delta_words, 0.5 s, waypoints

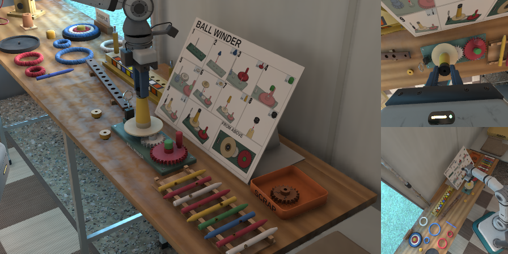R -127 594 1184, -1 100 0, 47 0 -88, 28. Base. Camera 745, 0 51 86, 100 0 0

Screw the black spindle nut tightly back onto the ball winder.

R right 0 ccw 6 open 11 B500500500
